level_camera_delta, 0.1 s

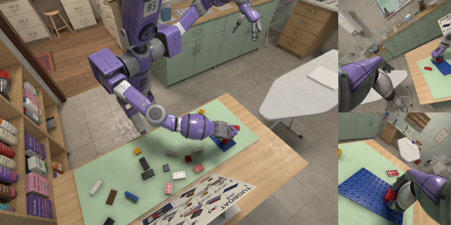R 285 829 463, 0 100 0, 85 0 53, 26, tips 15 25 124, 23 65 125, 6 66 125, -10 42 56. L 368 430 834, 0 100 0, -71 0 71, 96, tips 15 12 123, 21 -106 124, 4 -106 125, -13 -107 122. Base. Camera 1729, -3 79 62, 100 3 0

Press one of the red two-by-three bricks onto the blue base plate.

R501502500500500500485t503529490i498485495m499485494r500499500 L500500500 B500500500
